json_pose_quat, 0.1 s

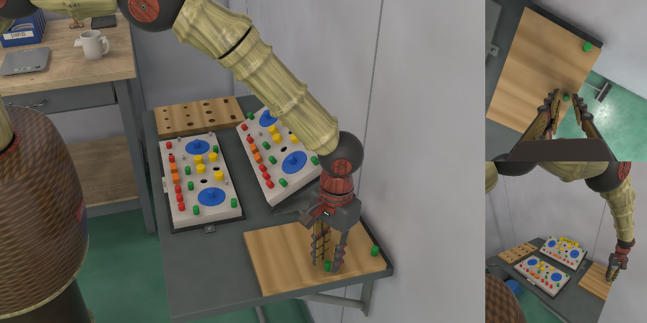R 736 -121 51, -1 0 -100, 64 -77 -1, 26. Base. Camera 547 -825 848, 2 80 -60, 100 -6 -4
{"arm": {"position": [0.736, -0.121, 0.051], "rotation": [0.004, -0.940, -0.341, 0.006], "gripper": 0.026}, "base": [0.000, 0.000, 0.000]}

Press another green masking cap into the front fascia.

{"arm": {"position": [0.736, -0.121, 0.046], "rotation": [0.004, -0.940, -0.341, 0.005]}}
